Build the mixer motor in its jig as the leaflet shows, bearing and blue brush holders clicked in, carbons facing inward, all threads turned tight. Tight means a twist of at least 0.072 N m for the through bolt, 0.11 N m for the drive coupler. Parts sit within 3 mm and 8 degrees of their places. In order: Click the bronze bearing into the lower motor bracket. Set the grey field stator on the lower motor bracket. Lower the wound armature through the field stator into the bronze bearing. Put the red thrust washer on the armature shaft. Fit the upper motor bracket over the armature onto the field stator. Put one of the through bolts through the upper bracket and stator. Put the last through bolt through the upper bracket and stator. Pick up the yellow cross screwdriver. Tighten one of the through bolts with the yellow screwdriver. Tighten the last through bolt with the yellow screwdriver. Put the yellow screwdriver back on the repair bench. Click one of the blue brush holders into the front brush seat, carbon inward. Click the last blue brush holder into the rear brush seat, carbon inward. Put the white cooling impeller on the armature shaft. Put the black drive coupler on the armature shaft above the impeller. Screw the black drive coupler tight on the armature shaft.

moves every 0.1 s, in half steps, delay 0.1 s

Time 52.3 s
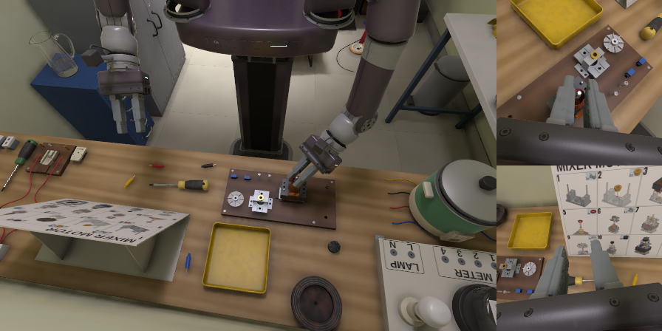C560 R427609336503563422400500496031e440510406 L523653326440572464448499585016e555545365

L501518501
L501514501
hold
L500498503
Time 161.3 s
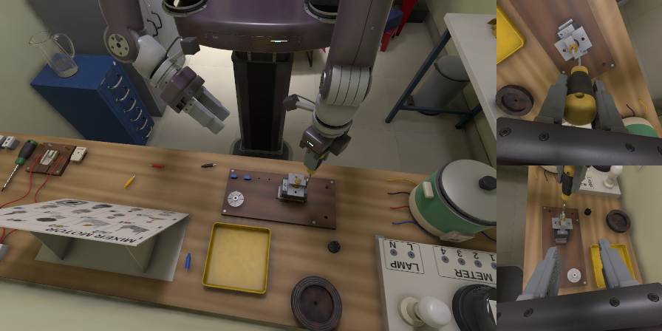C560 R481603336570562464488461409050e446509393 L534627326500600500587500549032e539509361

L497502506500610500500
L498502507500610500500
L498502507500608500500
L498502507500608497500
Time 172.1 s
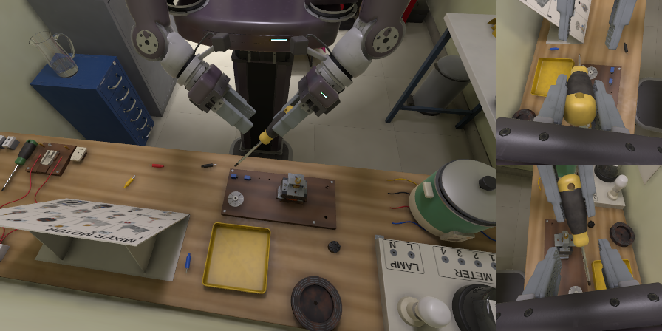C560 R496600335571562467490462408050e454507391 L510603334434572477510538592032e548498374

hold
hold
L500498503
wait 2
R514510495e507516499 Le498504513
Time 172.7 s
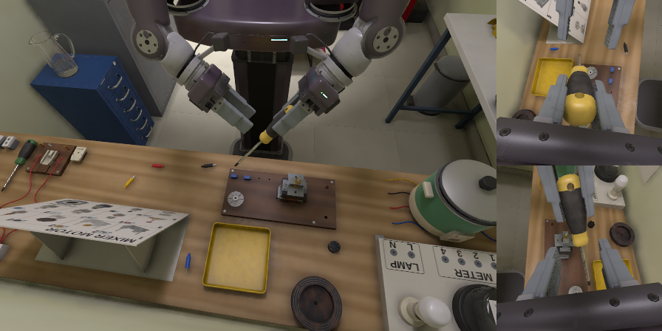C560 R496600335571562467490462408050e454507391 L510603334434572477510538592032e548498374

R527524488500502500500
R531526486 L500498503
R531522486
R527522491
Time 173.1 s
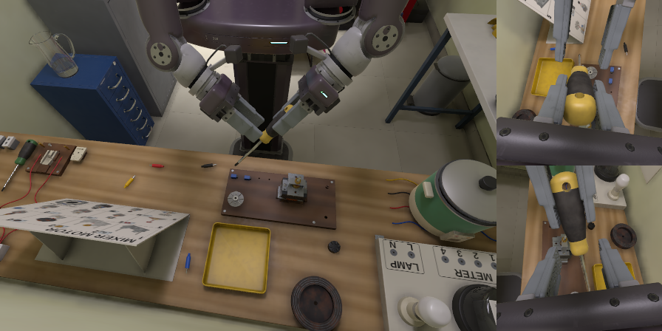C560 R502606331571562466490462408050e457513388 L510603334434572477510538592032e548499376

R521518493
R511508497
hold
hold
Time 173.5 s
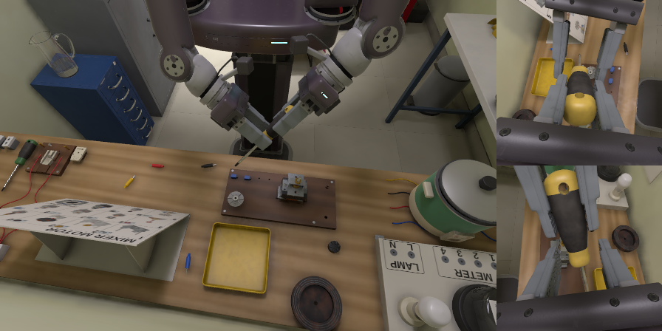C560 R505609330571562466490462408050e459515386 L510604334434572477510538592032e548499376

hold
R499498501500500500460
R499500501500500500460
R500498503500500500460
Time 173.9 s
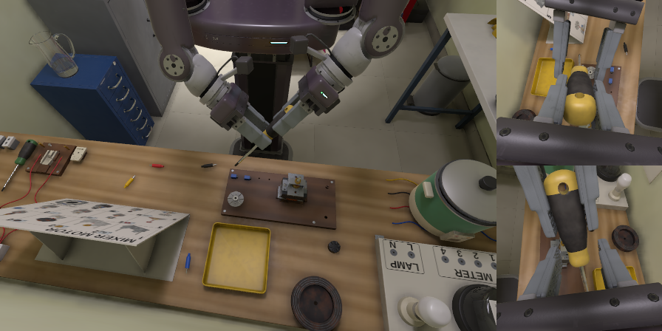C560 R505609330571562466490462408026e459515386 L510604334434572477510538592032e548499376

R500498503500500500474
hold
hold
hold
L500498503500500500517
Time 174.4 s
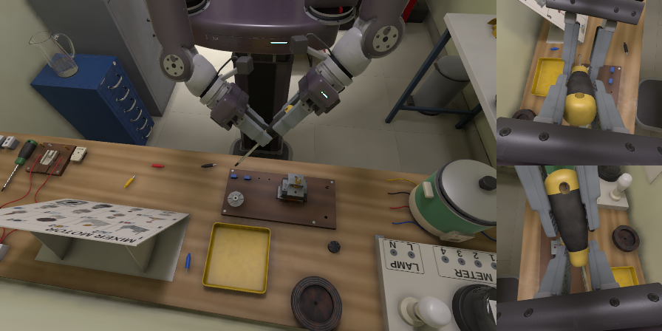C560 R505609330571562467490462408026e459515386 L510603334434572477510538592032e548499376

hold
hold
hold
L510488507
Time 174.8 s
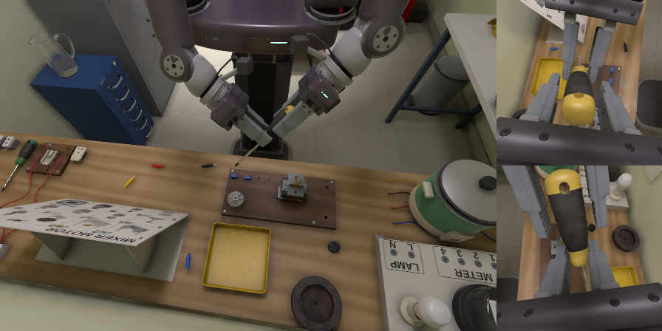C560 R505609330571562467490462408026e459515386 L510603334434572477510538592049e548499376

L529466513
L555458514501492499500
L579466510507480499500
L595494495511464500500
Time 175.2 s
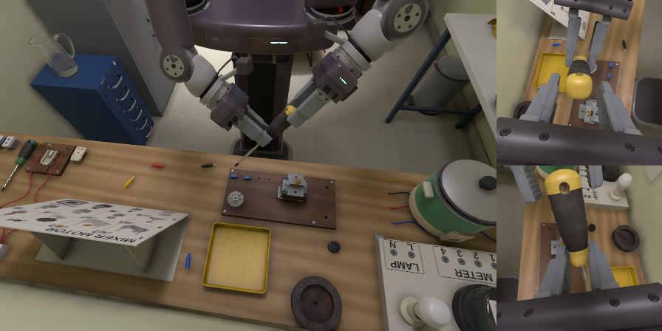C560 R505609330571562467490462408026e459515386 L521596336436573474503536593049e553493383

L604534475516446502500
R489508500501500504500 L608560462515434505500
R472524502504502510500 L611568460514428509500
R448546503511502517500 L611566462510428513500
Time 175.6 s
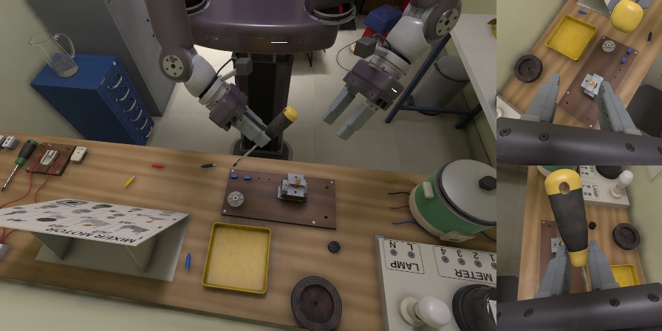C560 R502611330569565467491463408026e458516385 L544607329449574456459525588049e564500378

R422568509517502526500 L611564465507428516500
R405582511518504533500 L608562465504430521500
R398588509519504534500 L605560465500434523500
R395590509519504537500 L594554471498442521500
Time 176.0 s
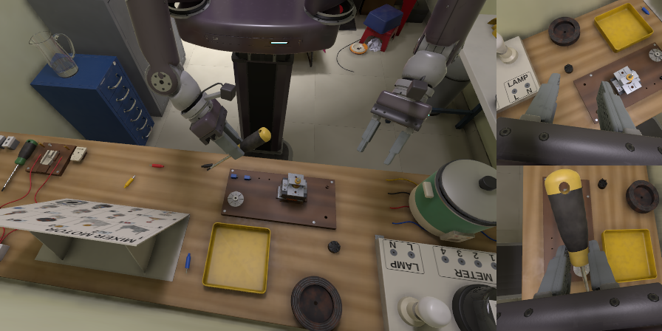C560 R486626331555580474495473404026e454519380 L565619321463569439422513562049e575510373

R392590509519506537500 L577544476497454520500
R391590511519506537500 L557530484495464515500
R391588511518506539500 L538518491496476510500
R394586511516506537500 L521510496497486506500
